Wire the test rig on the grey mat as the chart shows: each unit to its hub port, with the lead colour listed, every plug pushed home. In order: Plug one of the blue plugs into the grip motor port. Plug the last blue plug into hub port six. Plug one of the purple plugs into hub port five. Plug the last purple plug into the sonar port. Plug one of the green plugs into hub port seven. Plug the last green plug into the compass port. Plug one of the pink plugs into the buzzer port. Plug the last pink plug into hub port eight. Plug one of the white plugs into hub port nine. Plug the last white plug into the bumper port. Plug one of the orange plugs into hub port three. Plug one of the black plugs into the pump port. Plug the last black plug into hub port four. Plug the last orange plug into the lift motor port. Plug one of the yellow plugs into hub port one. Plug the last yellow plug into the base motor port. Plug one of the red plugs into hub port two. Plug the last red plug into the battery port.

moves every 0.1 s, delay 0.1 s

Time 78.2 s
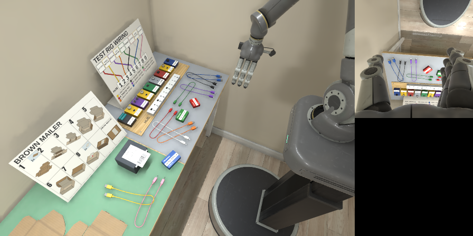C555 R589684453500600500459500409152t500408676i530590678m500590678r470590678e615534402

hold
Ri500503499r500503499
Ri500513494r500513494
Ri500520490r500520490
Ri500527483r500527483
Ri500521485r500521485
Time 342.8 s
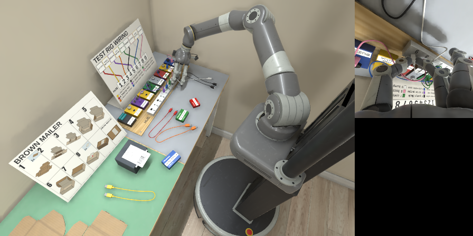C555 R499731500467593485514490402005t500484675i530595676m500512678r470595676e586617454

Rt500504498i500517491m500492495r500520489
R500500500t500496501i500521487m500506500r500518490
Rt500495501i500518488m500508500r500517488
Rt500494501i500514489m500507501r500512490
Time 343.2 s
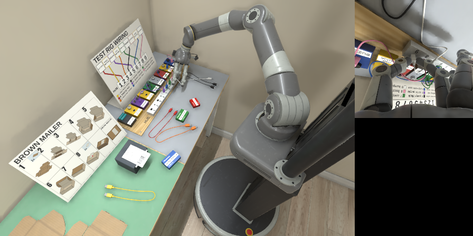C555 R499731500467593485514490402012t500481675i530615664m500517678r470615665e586617454

Rt500496501i500509492r500510492
Rt500499500m500501500
hold
Rm500499500
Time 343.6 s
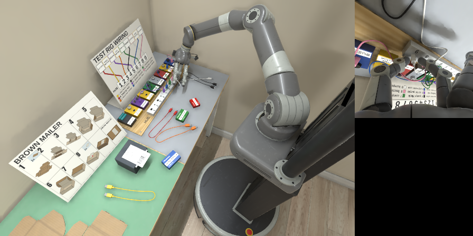C555 R499731500467593485514490402018t500478676i530624657m500520678r470625657e586617454

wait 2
R500489500500500499500
R501476499501500498500
R503463497503500493500
R509458495504501488500
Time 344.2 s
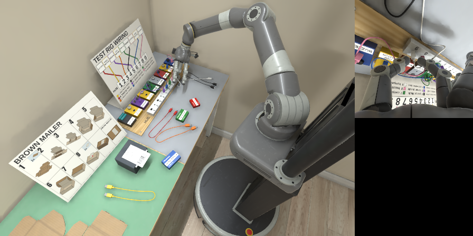C555 R499724500470594487514491401018t500478676i530624657m500519678r470625657e585609451

R523464497505503487500
R540477499504505488500
R552491501503506491500
R557501502502506493500e523482492
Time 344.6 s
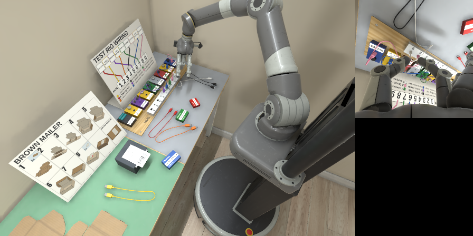C555 R512711499486599495507496400018t500478676i530624657m500519678r470625657e586593443

R558505503501506493500
R558506503501506494500
R556507502501506494500
R553510502501506494500
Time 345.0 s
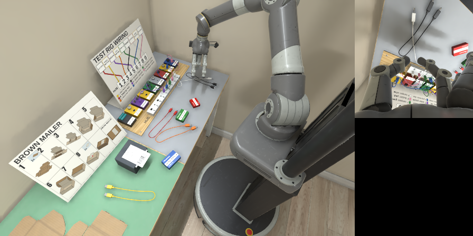C555 R538713501494600499497499400018t500478676i530624657m500519678r470625657e597587440

R540521502501505495500
R525531501500503497500
R511534501
R504528501
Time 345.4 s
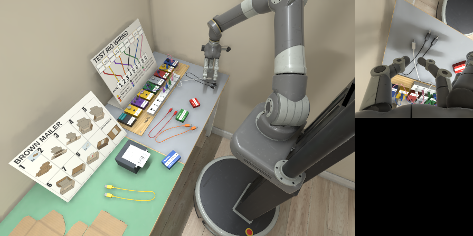C555 R554723502500600500491500400018t500478676i530624657m500519678r470625657e599591442

R500516499
hold
hold
hold
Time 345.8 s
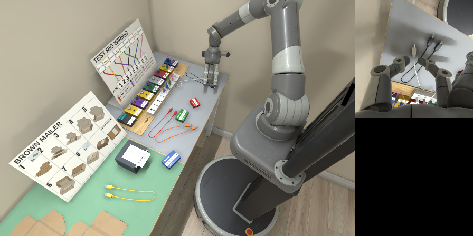C555 R554729501500600500491500400018t500478676i530624657m500519678r470625657e598593444

R500510500500499499500
R500519499500498499500
R499521499500498500500
R500517500
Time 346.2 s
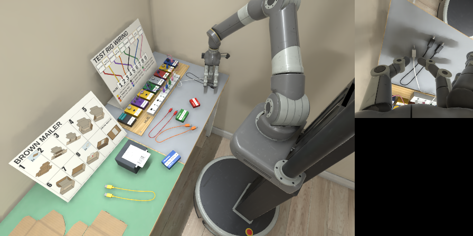C555 R554735501501600499493499400018t500478676i530624657m500519678r470625657e597597446

R501513500
R500510500
R500505500
hold
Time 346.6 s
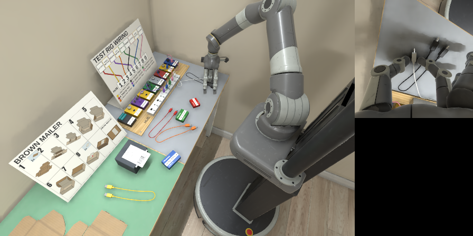C555 R554740501501600500494500400018t500479676i530624657m500519678r470625657e596600448

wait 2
R500502499
Rt500504500m500495500
hold
Rm500495500
Rt500505500m500494500
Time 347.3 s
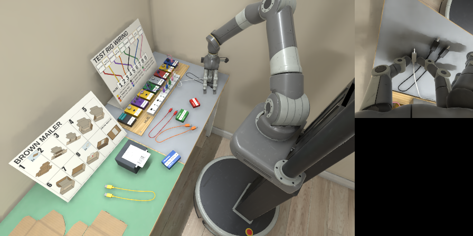C555 R554740501500600500494500400012t500480676i530624657m500516678r470625657e596600448

Rm500494500
R500502499t500502500m500499500
Rt500503499i500499501m500495498r500499501
Rt500505498i500496503m500492496r500495505
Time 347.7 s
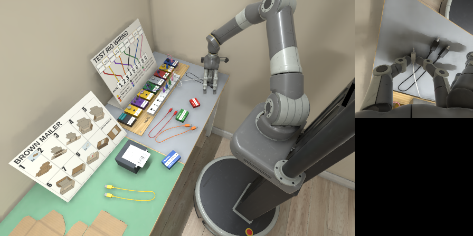C555 R554740501500600500494500400009t500482676i530624657m500514679r470625657e596600448

Ri500494505r500492507
R500495500500500500500t500505498i500493506m500491497r500492507
R500485499i500493505m500492497r500492506
R500472499i500492506r500494505
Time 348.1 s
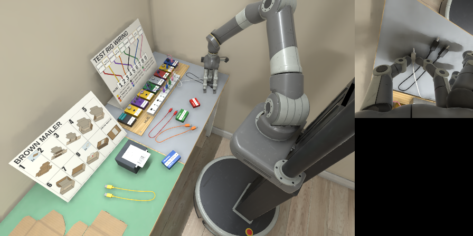C555 R554737501500600500494500400007t500482676i530617663m500513678r470616665e597597446

R500462499i500492505r500496503
R494457500499498500500i500494504r500495503
R482458501499495500500i500494504r500497502
R468468501500492500500r500497502
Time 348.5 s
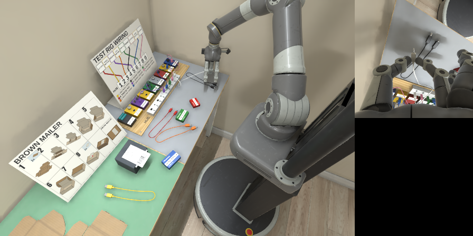C555 R551719501500600500497500400007t500482676i530608668m500513678r470609669e598588440

R454484500500489500500i500495503r500496502
R445495501499487500500i500495503r500497502
R443500501499487500500i500495503r500497501
R445502501500487500500i500496503r500497501
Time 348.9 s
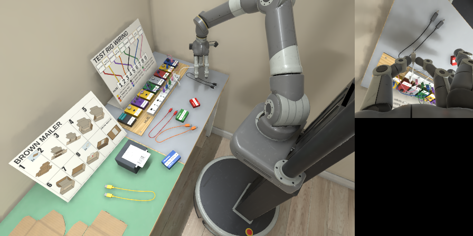C555 R528715501500600499516499401007t500482676i530603672m500513678r470606671e586592442

R445503500501487500500
R453511500501489500500r500496502
R467523500500492500500
R483531501500496501500
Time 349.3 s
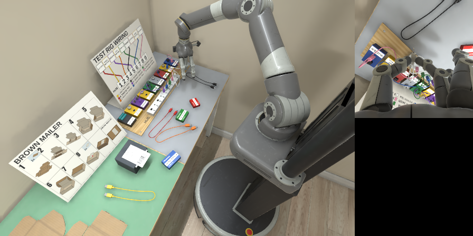C555 R508720501501600499532499405007t500482676i530600674m500513678r470602673e573603445

R494530501
R500521500501500501500
R500509500
hold
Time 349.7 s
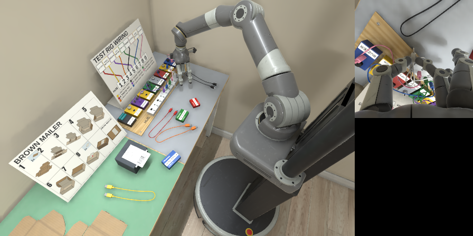C555 R506730501500600500533500406007t500482676i530600674m500513678r470601673e571608447

hold
hold
R501506501
R501512501501500499500
R501512501502500493500
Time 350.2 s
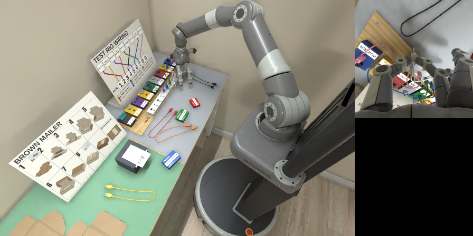C555 R507731502500600500533500406007t500482676i530600674m500513678r470601673e570610448

R500507500504500488500
R500504499506500484500
R501504500506500482500
R501505500506500481500
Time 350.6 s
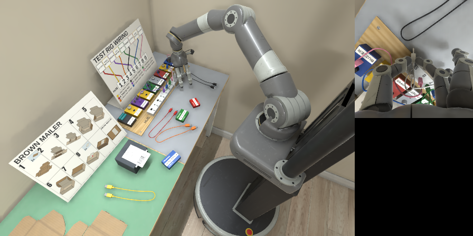C555 R507734502518598507533500406007t500483676i530600674m500513678r470601673e556613443

R500504500506500481500
R499504499507500481500
R499505500507500482500
R498505500506500482500
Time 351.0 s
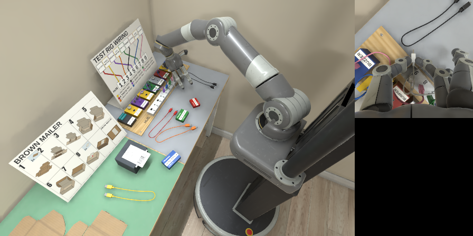C555 R508735502544589515533500406007t500483676i530600674m500513678r470601673e540624436

R498506499506500484500
R497506499504500489500
R498503499502500494500
hold
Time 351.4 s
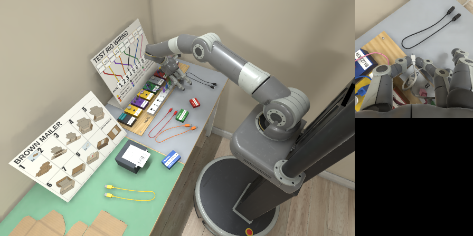C555 R508737502560578520533500405007t500483676i530600674m500513678r470601673e531636431

R500500500
R502494501500500501500
R504487502499500503500
R505480502498500508500
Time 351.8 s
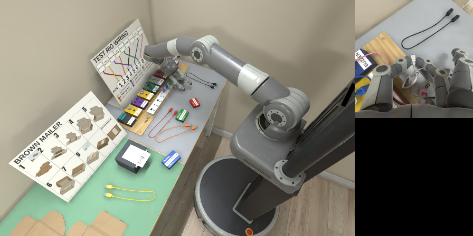C555 R508736502559578521533500406007t500483676i530600674m500513678r470601673e532632431

R504478501497500511500
R502484500497500508500e518474508
Re509493505
hold
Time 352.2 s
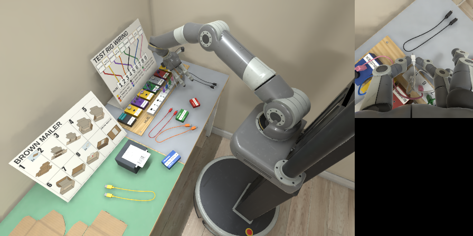C555 R509728502550585518533500406007t500483676i530600674m500513678r470601673e540621434

hold
hold
R503487499497500507500t500510496i500503498m500483493r500502499
R504473498495501515500t500518492m500472486
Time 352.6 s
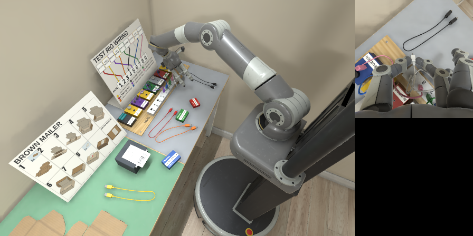C555 R509728502549586517533500406007t500483676i530600674m500513678r470601673e542617435

R502463498493506522500t500523489i500499500m500465480r500499500
R493464498492512525500i500496502r500496502
R478475503493519524500i500495503r500495502
R468488505494526520500i500495502r500496502
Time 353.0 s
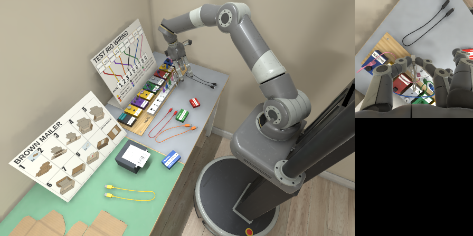C555 R507714501520598504520500402005t500484675i530600674m500512678r470599674e559603440

R462497506495529518500i500496502r500497502
R460499506497530517500
R461501505499530517500
R462505505501528516500
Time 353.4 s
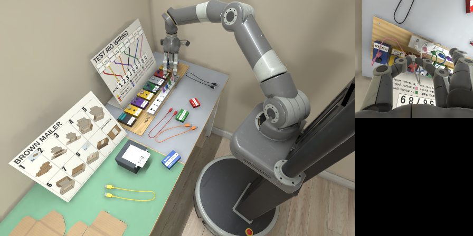C555 R489712504493600495477494403005t500484675i530595676m500512678r470596676e561608443

R472514503502520512500
R483522502502512507500
R491524502
R496523501500501502500
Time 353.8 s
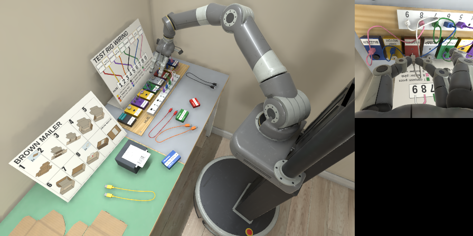C555 R478719505479598501454491412005t500484675i530595676m500512678r470596676e560612444

R499514500
R500504500
hold
hold
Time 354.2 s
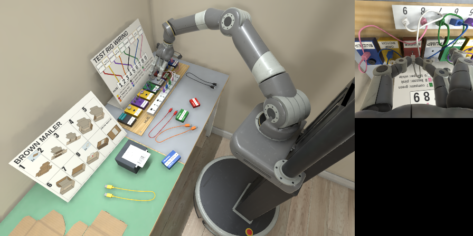C555 R478724505478598500454490412005t500484675i530595676m500512678r470596676e560614445

R500505500502500503500
R500510499504500506500
R501510499
R500507499501500502500
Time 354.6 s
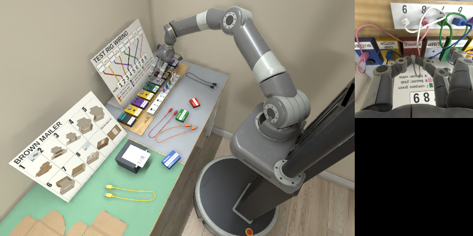C555 R478727505473596504454491412005t500484675i530595676m500512678r470596676e563613446

R500506500
R500506500
hold
R500503500
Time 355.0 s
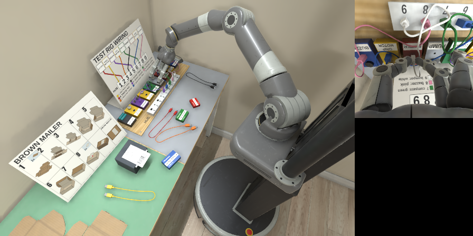C555 R478729505472596504454490412005t500484675i530595676m500512678r470596676e563614447

hold
hold
R500504500
R500508500
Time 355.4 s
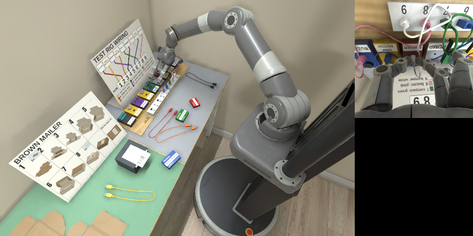C555 R478729505472596504454490412005t500484675i530595676m500512678r470596676e563615447

R500510500
R500511500
R500509500
hold
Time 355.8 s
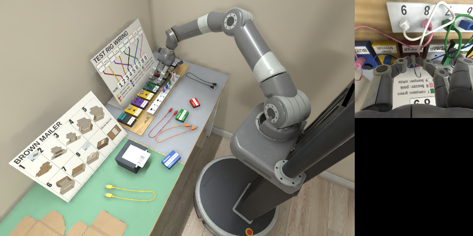C555 R478731505472596504454490412005t500484675i530595676m500512677r470596676e563616447

hold
R500503500
R500500500m500466481r500499500
Rt500515493i500507496m500475487r500507496
R500500500t500504498i500518490m500493496r500517491
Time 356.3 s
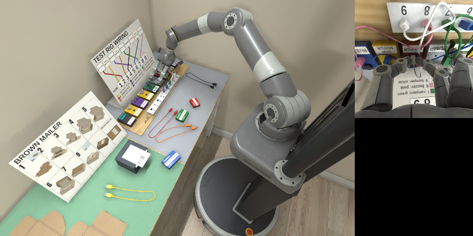C555 R478731505472596504454490412005t500484675i530595676m500512678r470595676e563615447

Rt500495501i500524485m500506500r500522487
Rt500495501i500516489m500507501r500518488
Rt500495501i500513490m500507501r500511491
Rr500508493
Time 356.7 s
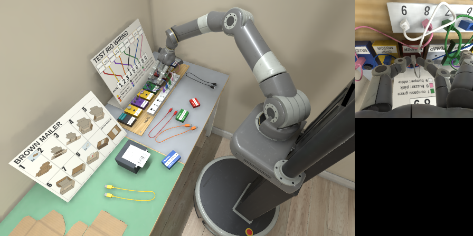C555 R478731505472596504454490412014t500480676i530618662m500518678r470619662e563615447

Rt500499500m500504500
Rm500502500
Rr500505496
hold
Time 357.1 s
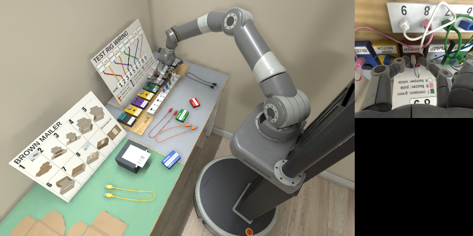C555 R478731505472596504454490412020t500478676i530624657m500521678r470622660e563615447

R500498500t500498500m500502500r500502498
R500489500
R500477499500501498500m500501500
R503465497499501494500m500499500
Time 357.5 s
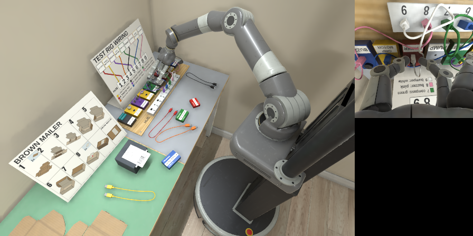C555 R478728505472596504454491412022t500477676i530624657m500523678r470624657e563612446

R505459493498500491500
R510464480498498490500
R515474465498496491500e503467484
R517487453499494494500e510465484
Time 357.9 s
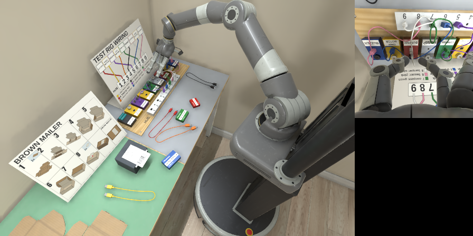C555 R482712498484599502454495411022t500476676i530624657m500521678r470624657e562599439

R518497448499492496500
R519503446499492496500
R518503446499492497500
R518503445499492497500
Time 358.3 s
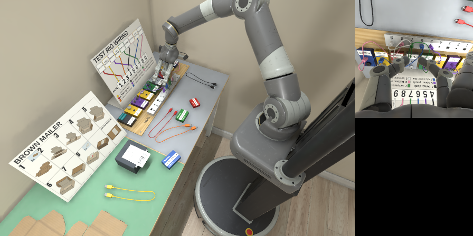C555 R490711476490599501464497407022t500476676i530624657m500521678r470624657e567585431

R519502445499492497500
R518503445499492497500
R518503446500493497500
R518503446500493497500
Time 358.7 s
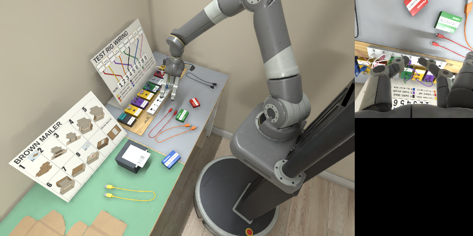C555 R499712451493600500476498403022t500476676i530624657m500521678r470624657e569574421

R518502445499492497500
R518502446499492497500
R518503447500492498500
R518505446500492498500
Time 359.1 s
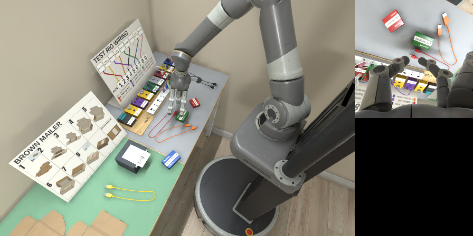C555 R506713430497600500486499401022t500476676i530624657m500521678r470624657e570568413

R517508449500493497500
R513519463500495498500
R508530477499496499500
R503533489499498499500
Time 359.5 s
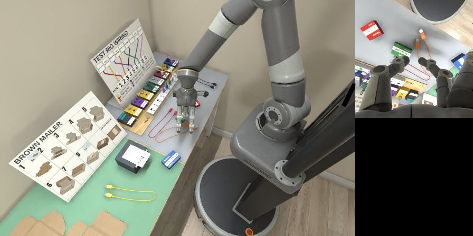C555 R514720408499600501497501400022t500476676i530624657m500521678r470624657e563566405

R501528497
R500516500
hold
hold
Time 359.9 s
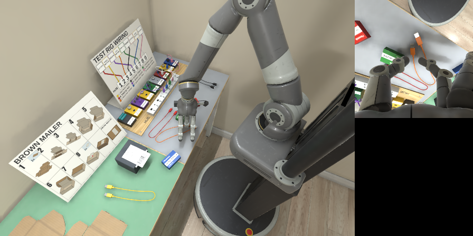C555 R514730407500600500498500400022t500476676i530624657m500521678r470624657e556571407

hold
R501509500500501500500
R502518501
R502520501500501500500
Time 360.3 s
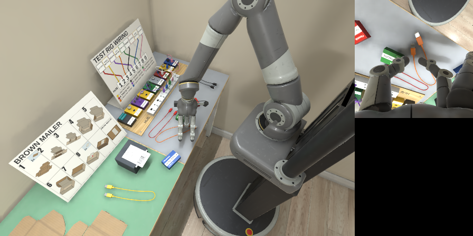C555 R515732407500600500497500400022t500476676i530624657m500521678r470624657e553573408

R502517500
R501513500500501500500
R500510500
R500505500
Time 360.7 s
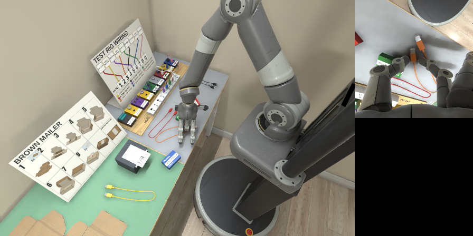C555 R515739407500600500496500400022t500476676i530624657m500521678r470624657e548577408

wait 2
R500501500
hold
Rt500504500m500495500
hold
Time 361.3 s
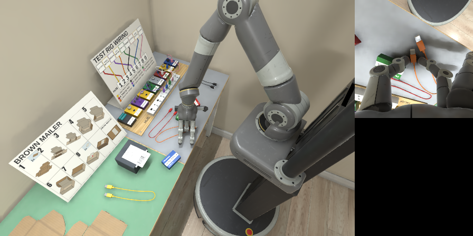C555 R515740407500600500495500400021t500477675i530624657m500521678r470624657e547577408

hold
Rt500505500m500495500
Rm500495500
Rt500505500m500495500
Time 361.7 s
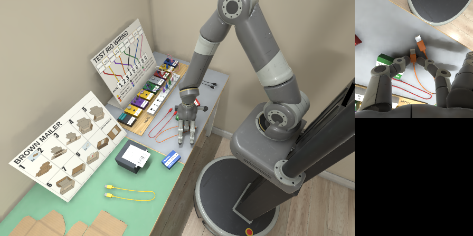C555 R515740407500600500495500400013t500479676i530624657m500516678r470624657e547577408

Rt500502499m500497499r500499501
Rt500505498i500495504m500493497r500494505
Ri500493506r500493506
R500500500t500507498i500493506m500492497r500492506
